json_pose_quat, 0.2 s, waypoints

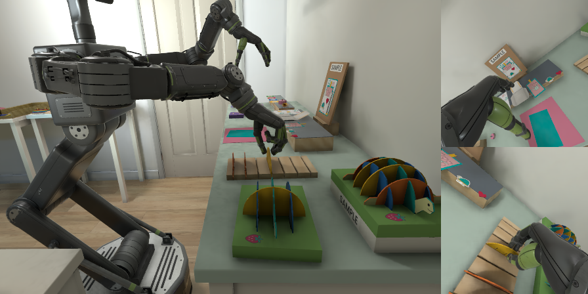R 601 -204 64, -1 0 -100, 100 0 -1, 10, tips 15 34 125, 23 60 125, 6 59 125, -10 40 66, -22 39 60. L 575 134 286, 0 0 -100, -100 0 0, 96, tips 15 12 123, 21 -106 124, 4 -106 125, -13 -107 122, -28 -104 102. Camera 525 -885 312, -8 94 -33, 100 7 -7
{"right": {"position": [0.601, -0.204, 0.064], "rotation": [0.003, -0.706, -0.708, 0.002], "gripper": 0.010, "thumb": [0.015, 0.034, 0.125], "index": [0.023, 0.060, 0.125], "middle": [0.006, 0.059, 0.125], "ring": [-0.010, 0.040, 0.066], "little": [-0.022, 0.039, 0.060]}, "left": {"position": [0.575, 0.134, 0.286], "rotation": [0.000, 0.707, -0.707, -0.001], "gripper": 0.096, "thumb": [0.015, 0.012, 0.123], "index": [0.021, -0.106, 0.124], "middle": [0.004, -0.106, 0.125], "ring": [-0.013, -0.107, 0.122], "little": [-0.028, -0.104, 0.102]}}

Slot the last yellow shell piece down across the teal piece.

{"right": {"gripper": 0.004, "thumb": [0.015, 0.040, 0.125], "index": [0.023, 0.055, 0.125], "middle": [0.006, 0.054, 0.125], "ring": [-0.010, 0.040, 0.065], "little": [-0.021, 0.039, 0.060]}}
